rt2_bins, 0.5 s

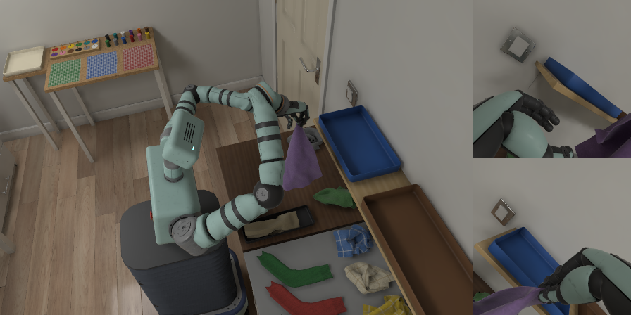R 513 -14 1329, 17 -1 -98, 98 0 17, 0, tips 13 36 105, 19 42 106, 3 40 106. L 515 176 1120, 0 -99 -10, -100 0 0, 31, tips 13 -17 104, 18 -61 105, 3 -61 105. Base. Camera 181 -884 2262, 8 64 -76, 97 -22 -9

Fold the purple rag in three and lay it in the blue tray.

0 128 128 128 128 128 128 255 128 128 128 128 128 128 128 128 128 140 75 148 148 129 127 135 128 130 128 128 126 128 128 126 128 128 128 128
